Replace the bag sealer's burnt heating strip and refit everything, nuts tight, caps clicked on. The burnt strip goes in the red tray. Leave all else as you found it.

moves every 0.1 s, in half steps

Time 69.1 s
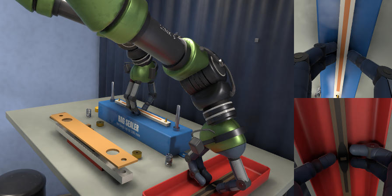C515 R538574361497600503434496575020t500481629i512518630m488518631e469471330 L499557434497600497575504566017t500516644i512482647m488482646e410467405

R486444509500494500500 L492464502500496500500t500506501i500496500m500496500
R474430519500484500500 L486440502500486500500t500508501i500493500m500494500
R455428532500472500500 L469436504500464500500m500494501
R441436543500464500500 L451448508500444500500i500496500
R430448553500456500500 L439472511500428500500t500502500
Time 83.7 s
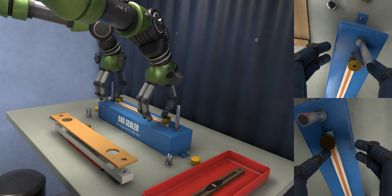C515 R510554413495600496416493446040t500471645i512528646m488528646e456473333 L473554453495600494565508576040t500529645i512472646m488472646e390474405

R529500449 L540498459
R540504448t500503500 L552498465
R549504468t500508499 L560498483
R539502504t500512499 L537498513t500489499
R509496547 L495496545t500493499
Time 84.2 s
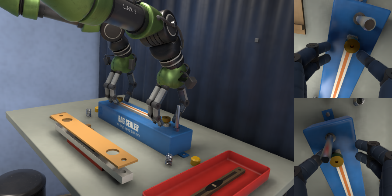C515 R518554407494600496416493446040t500471645i512528646m488528646e458473332 L483554450495600495565508576041t500530646i512472646m488472646e398471407

R469496557t500501500 L454498548t500498500
R438498534 L431500517t500501500
R442498499t500498500 L444500485
R474500473 L483498468
R511498457 L520496462
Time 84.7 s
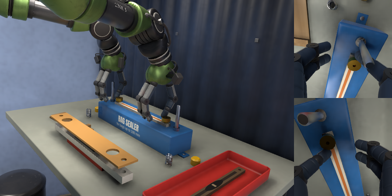C515 R510554413495600496416493446040t500471645i512528646m488528646e456473333 L473554453495600494565508576040t500529645i512472646m488472646e390474405

R528500447 L540498459
R540502448 L552498465
R549504468t500508499 L560498483t500494499
R539502504t500512498 L535498514t500489498
R509496547t500507499 L494496547t500493499
